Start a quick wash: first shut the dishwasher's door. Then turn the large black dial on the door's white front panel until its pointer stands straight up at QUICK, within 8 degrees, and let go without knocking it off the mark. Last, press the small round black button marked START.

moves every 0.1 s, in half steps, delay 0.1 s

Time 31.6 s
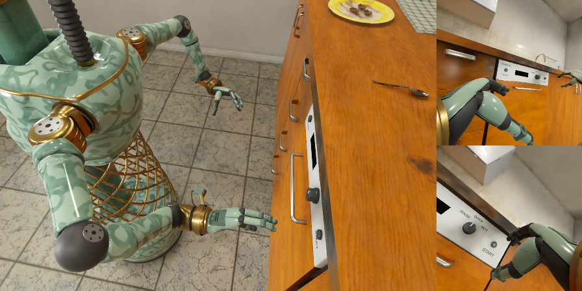C550 R528633303589544490541411479059t513503604i518576606m504575606e451600281 L512656419502537407412546516081t513510603i518411604m503411605e469605471

R497500499
hold
hold
hold
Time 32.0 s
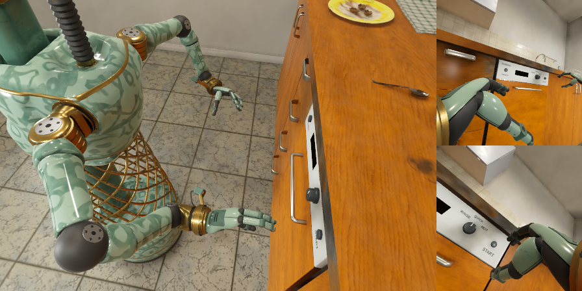C550 R527634303589544490541411479060t513503604i518575605m504575606e451600281 L512656419502537407412546516081t513510603i518411604m503411605e469605471

hold
hold
hold
hold
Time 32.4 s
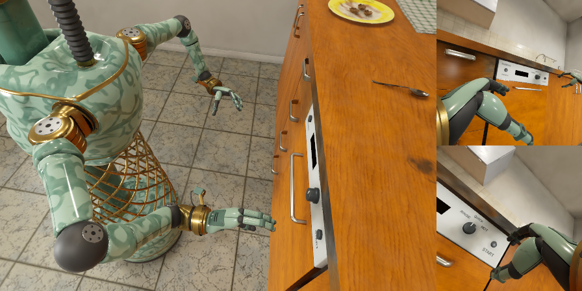C550 R527634303589544490541411479060t513503604i518575605m504575606e451600281 L512656419502537407412546516081t513510603i518411604m503411605e469605471

done
